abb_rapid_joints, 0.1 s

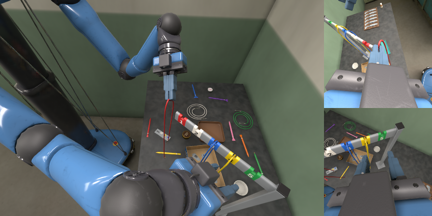R joints 1 62 62 38 -85 -57, 816 -89 542, 51 61 -61, 85 -48 22, 44. L joints 2 35 114 51 -103 -55, 614 68 537, 44 -74 -51, -88 -26 -40, 2. Torso joints 789. Base. Camera 742 -233 913, -28 53 -80, 87 49 3
T_ROB_R: MoveAbsJ [0.9,61.8,61.7,38.1,-85.4,-56.9], vmax, fine, tool0;
T_ROB_R: g_MoveTo 44.2;
T_ROB_L: MoveAbsJ [2.2,35.2,113.7,50.7,-102.8,-55.1], vmax, fine, tool0;
T_ROB_L: g_MoveTo 2.5;
Set_torso [788.8];
Set_base [0.0,0.0,0.0];

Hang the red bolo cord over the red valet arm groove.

T_ROB_R: MoveAbsJ [0.9,61.8,61.8,38.2,-85.4,-56.9], vmax, fine, tool0;
T_ROB_L: MoveAbsJ [1.7,36.3,110.7,49.9,-101.2,-56.5], vmax, fine, tool0;
T_ROB_L: g_MoveTo 0.3;
Set_base [0.1,0.1,0.0];
